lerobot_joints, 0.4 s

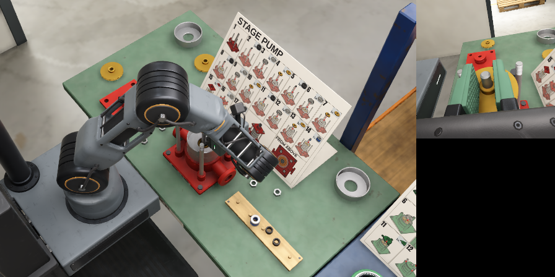R joints 38 31 117 54 104 25, 374 -59 229, 0 100 -9, 100 0 1, 20. Torso joints 498. Base. Camera -99 -590 1254, 36 39 -85, 76 -65 2
{"j1.pos": 38.1, "j2.pos": 30.7, "j3.pos": 117.5, "j4.pos": 54.2, "j5.pos": 104.4, "j6.pos": 24.8, "grip.pos": 22, "t1.pos": 497.7, "forward.pos": 0.0, "left.pos": 0.0, "turn_left.pos": 0.0}

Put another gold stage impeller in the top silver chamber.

{"j1.pos": 38.3, "j2.pos": 41.6, "j3.pos": 115.2, "j4.pos": 53.8, "j5.pos": 103.2, "j6.pos": 18.2, "grip.pos": 18, "t1.pos": 497.6, "forward.pos": 0.0, "left.pos": 0.0, "turn_left.pos": 0.0}
